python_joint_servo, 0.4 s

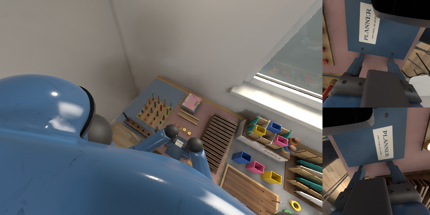R joints -37 -18 123 0 -105 -46, 270 -74 775, 0 -1 -100, 99 -13 0, 70. L joints -37 -15 120 -1 -106 -60, 286 63 774, 0 1 -100, -99 13 0, 70. Torso joints 645. Base. Camera 91 30 1556, 47 22 -86, 43 -90 0
right.servo_j([-0.647, -0.315, 2.144, -0.007, -1.841, -0.799])
right.gripper.move(0.070)
left.servo_j([-0.647, -0.261, 2.100, -0.011, -1.845, -1.052])
left.gripper.move(0.070)
torso.move(0.645)
base.move(0.000, 0.000, 0.000)

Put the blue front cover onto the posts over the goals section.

right.servo_j([-0.643, -0.298, 2.210, -0.003, -1.908, -0.802])
left.servo_j([-0.639, -0.242, 2.164, -0.001, -1.916, -1.058])
